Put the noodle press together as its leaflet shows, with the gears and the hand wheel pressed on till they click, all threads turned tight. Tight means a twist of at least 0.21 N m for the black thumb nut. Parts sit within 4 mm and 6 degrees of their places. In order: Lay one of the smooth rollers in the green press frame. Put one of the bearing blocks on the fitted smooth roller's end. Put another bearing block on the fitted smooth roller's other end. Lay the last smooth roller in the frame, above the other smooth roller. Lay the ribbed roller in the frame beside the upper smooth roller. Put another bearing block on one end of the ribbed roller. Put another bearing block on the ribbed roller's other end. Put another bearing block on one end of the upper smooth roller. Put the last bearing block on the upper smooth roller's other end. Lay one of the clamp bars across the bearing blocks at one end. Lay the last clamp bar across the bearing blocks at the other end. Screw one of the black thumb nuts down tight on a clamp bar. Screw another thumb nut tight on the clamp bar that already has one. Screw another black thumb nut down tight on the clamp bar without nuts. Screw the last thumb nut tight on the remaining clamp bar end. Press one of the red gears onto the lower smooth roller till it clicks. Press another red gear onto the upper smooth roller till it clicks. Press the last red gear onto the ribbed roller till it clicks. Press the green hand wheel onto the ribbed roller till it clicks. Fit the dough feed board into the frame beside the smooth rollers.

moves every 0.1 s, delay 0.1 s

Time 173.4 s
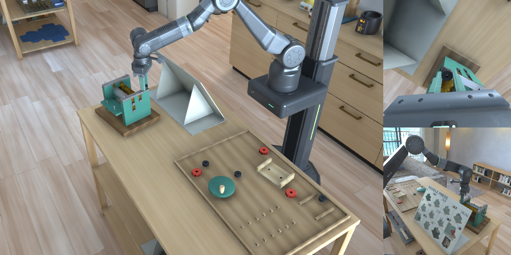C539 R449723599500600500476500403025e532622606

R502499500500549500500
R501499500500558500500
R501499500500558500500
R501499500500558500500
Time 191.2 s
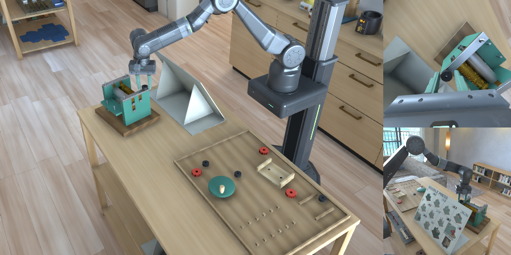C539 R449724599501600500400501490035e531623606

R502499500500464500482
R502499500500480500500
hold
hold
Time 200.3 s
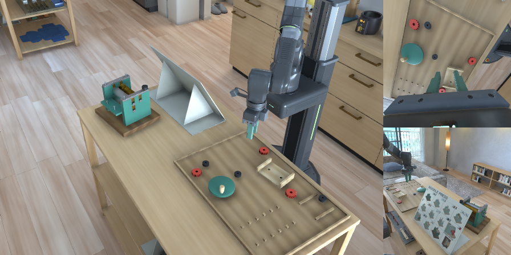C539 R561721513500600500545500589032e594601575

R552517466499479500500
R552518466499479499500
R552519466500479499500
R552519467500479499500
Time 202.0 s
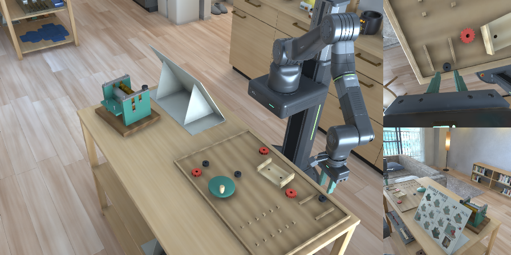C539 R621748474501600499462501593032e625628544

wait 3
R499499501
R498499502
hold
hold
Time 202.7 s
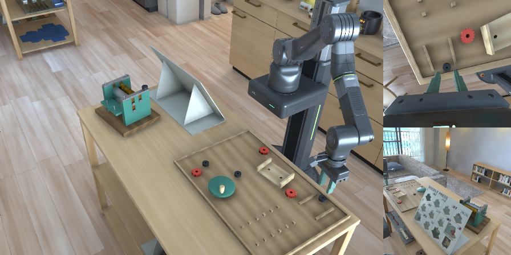C539 R621748474501600499462501593032e625628544

hold
R501510501
R502521501501499501500
R502526500
R501525500
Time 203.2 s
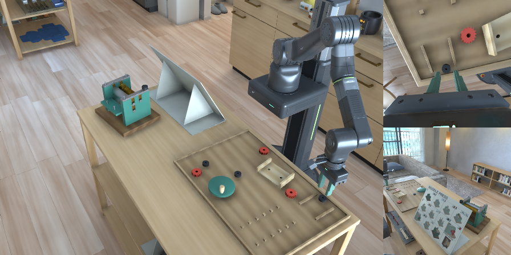C539 R621752474500600500462500592032e625631542

R500520502
R500512501
R500505501
hold
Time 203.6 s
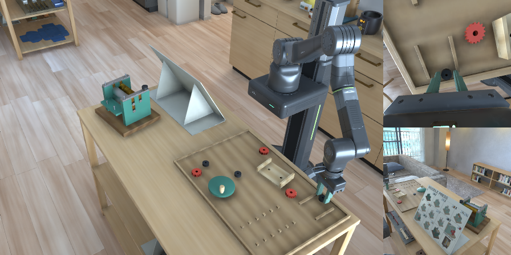C539 R621761474500600500461500592032e626636539

hold
R500499501500500500481
hold
hold
hold
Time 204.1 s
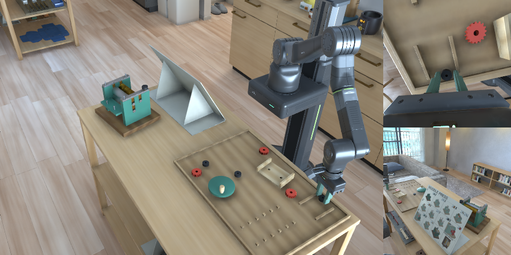C539 R621762474500600500461500592027e626637538

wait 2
R498488502500499500500
R492477504500497500500
R478472508500491500500
R463472513500486500500
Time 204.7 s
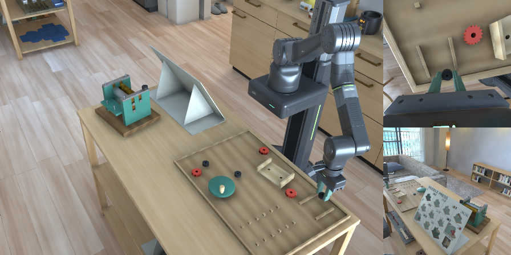C539 R620757474500600500459500591027e625633540

R452475517500482500500
R447479519500479500500
R445483519500478501500
R444483520500478501500
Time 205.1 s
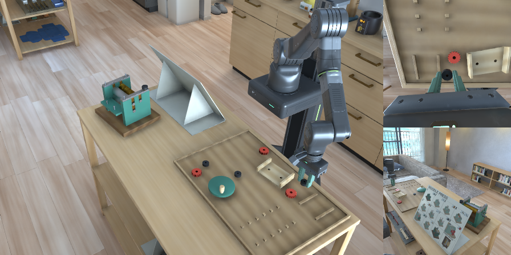C539 R601746481501600500437500578027e614624547

R443484520500478501500
R443484520500478500500
R443484520500478500500
R443484521501478501500
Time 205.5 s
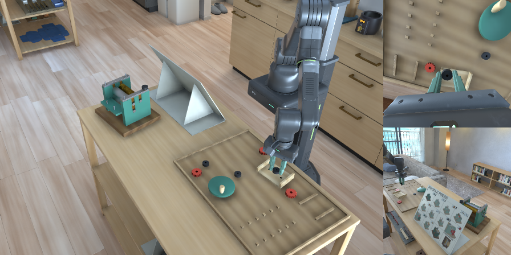C539 R576740489500600499415501553027e600618552

R443484521500477501500
R443484520500477501500
R443483520500478501500
R444483520500478501500
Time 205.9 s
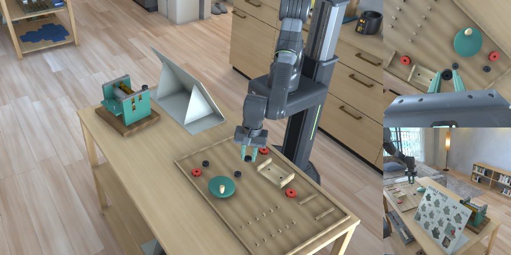C539 R551733497500600500402500521027e587615558

R444484521500478500500
R444484521500477500500
R443484520500477501500
R443484520500478501500
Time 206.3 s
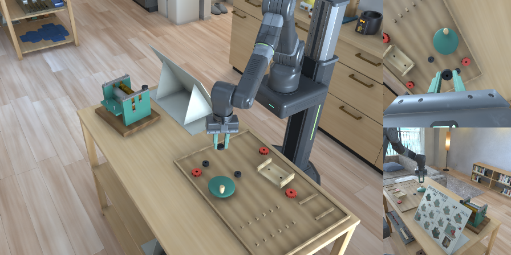C539 R529727504501600499400501492027e575615564

R443484521500478501500
R444484521500478501500
R444484520500478500500
R444484520500478500500
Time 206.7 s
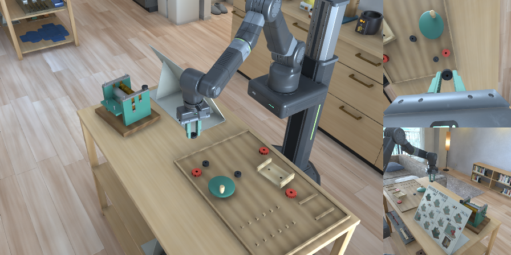C539 R501719514500600500411500455027e563618568

R444485520500478501500
R447485519500479501500
R456487516500482501500
R466490513500486500500
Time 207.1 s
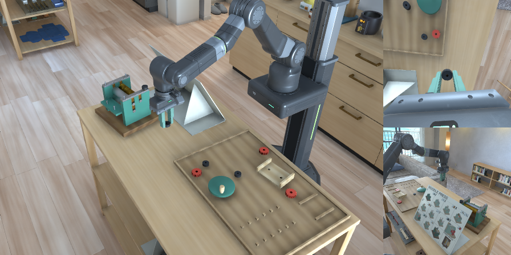C539 R479714521501600500427500431027e550625571

R474492510500489500500
R479494509500491501500
R488496505500495501500
hold
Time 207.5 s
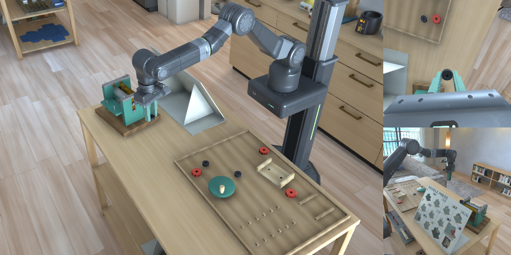C539 R463710526500600500444500417027e542632572

hold
hold
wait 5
B500497500
B500488500
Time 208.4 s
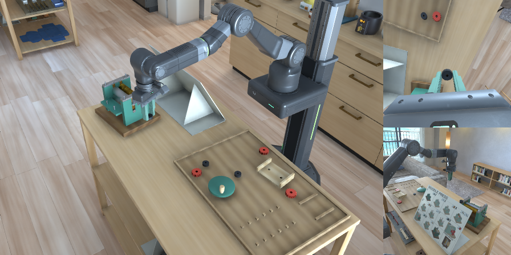C539 R462709527500600500445500416027e541633572

R501499501 B500475500
R500499503 B500462500
B499452500
B499444500
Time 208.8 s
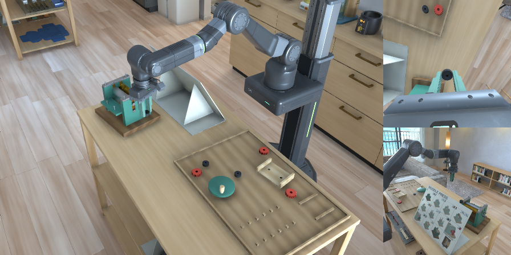C539 R457709535500600500445500416027e536632580

B499439500
B500437500
B500439500
B500443501
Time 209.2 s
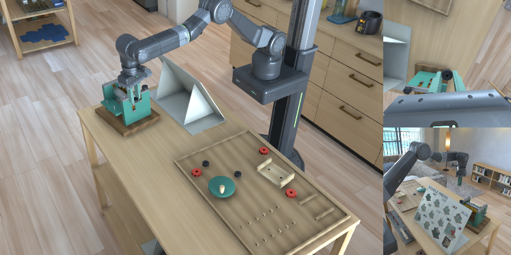C539 R444709557500600500445500416027e523632602

B499450501
B499459500
B500471499
B500484500
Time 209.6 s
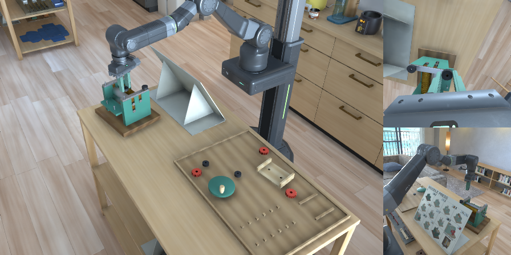C539 R432709576500600500445500416027e511632621

hold
hold
hold
hold
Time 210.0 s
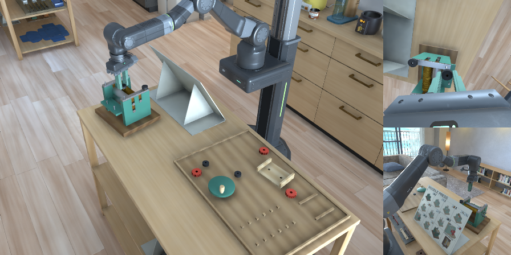C539 R430709579500600500445500416027e509632624

hold
hold
hold
R499506504
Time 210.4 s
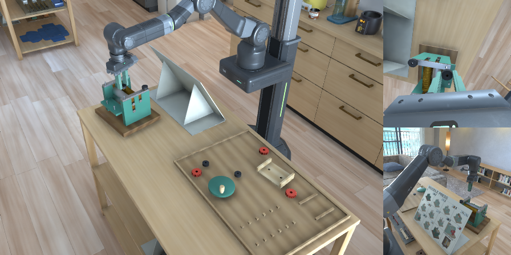C539 R430709579500600500445500416027e509632624

R497513507
R498515506
R500511502
R501505500
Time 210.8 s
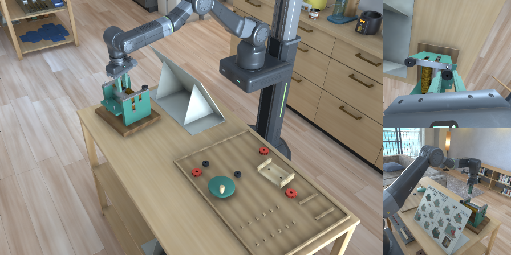C539 R429714581500600500445500416027e508634625

hold
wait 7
R501500501
R501503501
R501504500500501500500
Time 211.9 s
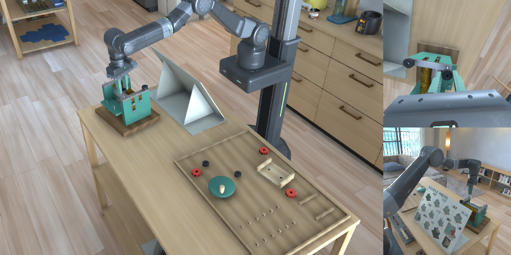C539 R429716581500600500445500416027e508634625

R501505500
R501505500
R501505501
R501505501
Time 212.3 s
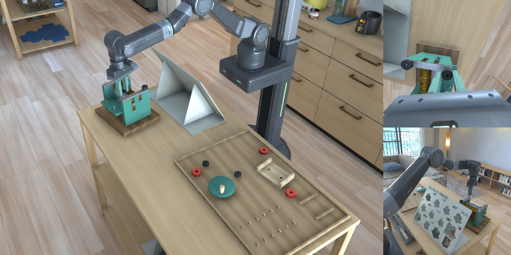C539 R429718581500600500445500417027e507635624

R501505501
R500504501
R500503501
hold
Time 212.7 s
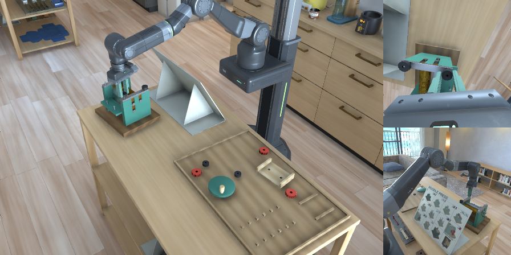C539 R429721581500600500445500417027e507636624

R501500501
hold
hold
R500499501500523500500
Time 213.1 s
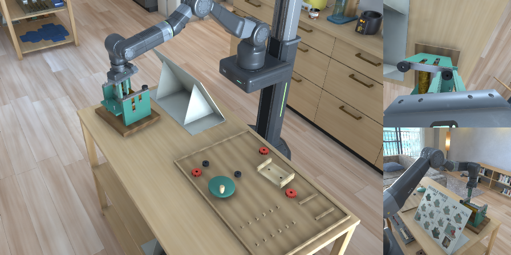C539 R429721581500600500445500417027e507636624

R500499500500546500500
R500499500500554500500
R500499501500554500500
R500499501500554501500
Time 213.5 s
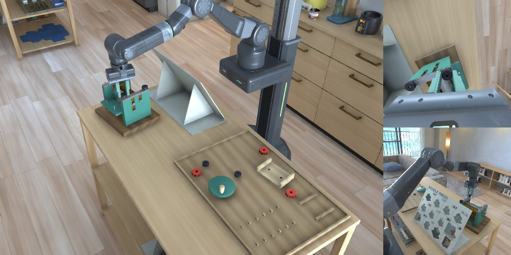C539 R429721581501600500406501467027e507636624

R500499501500554501500
R499499500500555500500
R499499501500555500500
R499499501500555500500
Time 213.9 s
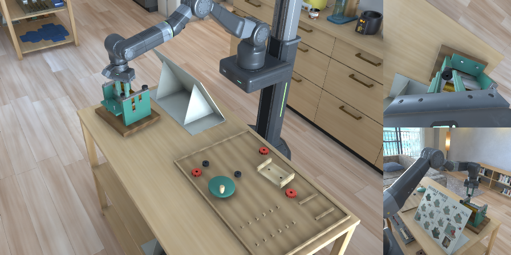C539 R429721581501600501412500547027e507636624

R499499501499555501500
R499499501500554501500
R499499501500554501500
R499499501500555501500
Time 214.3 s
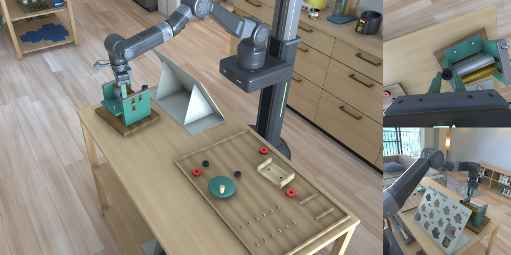C539 R429721581501600500474500597027e507636624

R499499502499555501500
R499499502499554501500
R499499502500555501500
R499499502500555500500
